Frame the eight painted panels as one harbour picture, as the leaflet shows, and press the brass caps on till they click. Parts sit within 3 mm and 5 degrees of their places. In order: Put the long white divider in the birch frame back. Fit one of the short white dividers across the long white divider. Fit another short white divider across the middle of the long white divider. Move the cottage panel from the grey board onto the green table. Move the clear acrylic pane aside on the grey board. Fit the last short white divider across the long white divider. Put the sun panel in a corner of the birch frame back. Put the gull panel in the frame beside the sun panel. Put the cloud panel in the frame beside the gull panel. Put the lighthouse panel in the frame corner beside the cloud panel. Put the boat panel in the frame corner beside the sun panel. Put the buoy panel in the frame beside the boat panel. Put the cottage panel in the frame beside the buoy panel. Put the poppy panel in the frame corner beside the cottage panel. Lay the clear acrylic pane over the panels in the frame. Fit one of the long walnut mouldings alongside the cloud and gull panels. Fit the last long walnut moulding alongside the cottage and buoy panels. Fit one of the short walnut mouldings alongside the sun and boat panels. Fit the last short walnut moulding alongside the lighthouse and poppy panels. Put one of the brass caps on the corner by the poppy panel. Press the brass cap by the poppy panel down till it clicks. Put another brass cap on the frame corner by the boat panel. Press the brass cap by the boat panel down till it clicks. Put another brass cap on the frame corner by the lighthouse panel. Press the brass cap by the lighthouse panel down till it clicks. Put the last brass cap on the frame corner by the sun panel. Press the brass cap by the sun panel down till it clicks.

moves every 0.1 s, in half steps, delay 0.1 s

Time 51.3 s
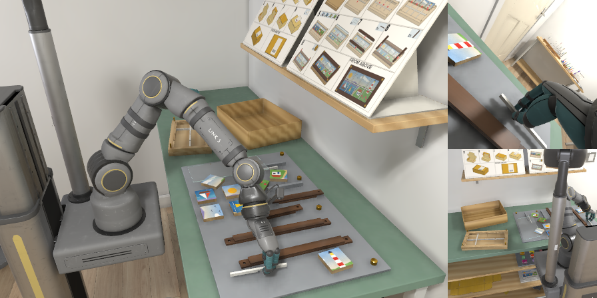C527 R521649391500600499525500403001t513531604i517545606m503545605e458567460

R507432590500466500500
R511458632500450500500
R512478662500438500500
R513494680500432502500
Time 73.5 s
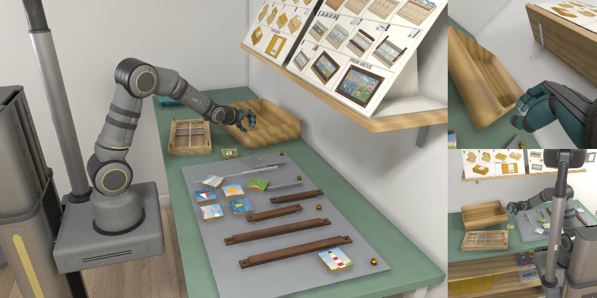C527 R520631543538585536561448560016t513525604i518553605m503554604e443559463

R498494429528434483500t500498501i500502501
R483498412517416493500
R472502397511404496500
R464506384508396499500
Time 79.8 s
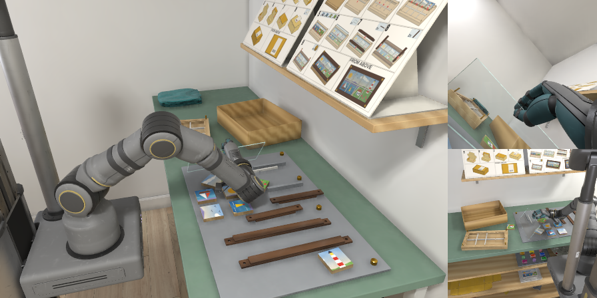C527 R497631498478543588488410541000t513536603i518546605m504548604e463581422

R497426505
R498440502
R498462500
hold
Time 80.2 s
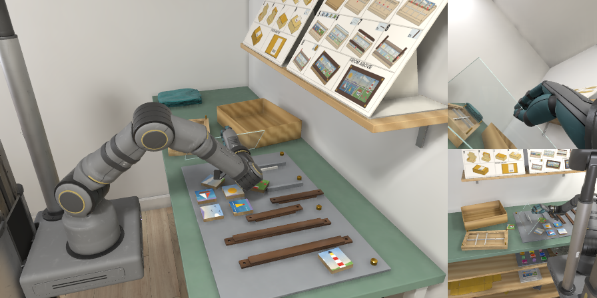C527 R497620499478541589488409539000t513536603i517546605m504547605e459576422

hold
hold
hold
hold
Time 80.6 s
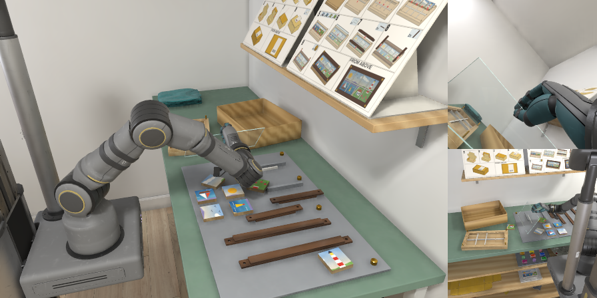C527 R497618499478541589488409539000t513536603i517546605m504547605e458575422

R504494499500504500500
R512490498500510500500
R526490498500528500500
R542492499500546500500
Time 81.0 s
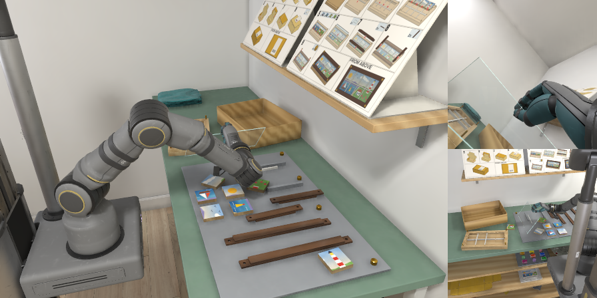C527 R497618499481541589489409539000t513536603i517546605m504547605e458574422

R561496500500568500500
R575496501500584498500t502508497m500496498
R585498501500594498500
R589500501500600498500
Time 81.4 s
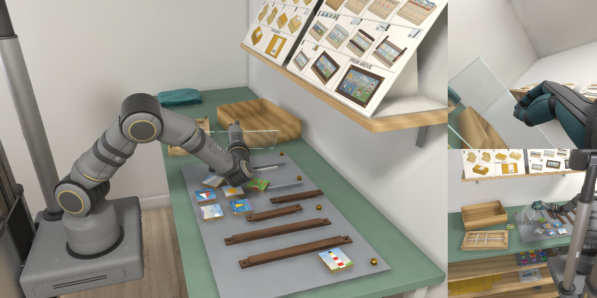C527 R507617500511540591502408540000t514536603i517546605m504547605e453570421

R591502500498602500500
R592502502498604500500
R594502504498604500500
R594502506498604500500
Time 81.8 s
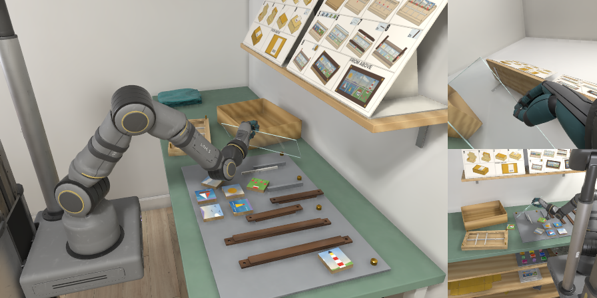C527 R523616499555540574521408534000t514536603i517546605m504547605e449566423

R593504508498604500500
R589506509498600500500e537536561
R576516507498584500500
R558530506498566502500
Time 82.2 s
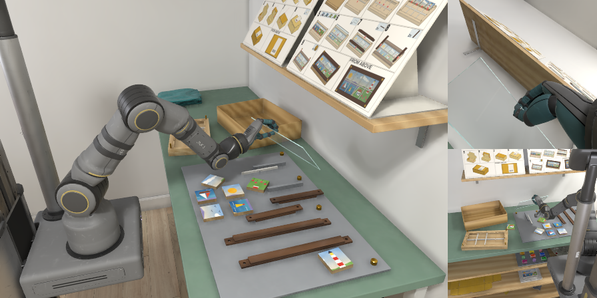C527 R538617499584539537535408519000t514536603i517546605m504547605e451568430

R537540502498544502500
R518540501
R508530499
hold
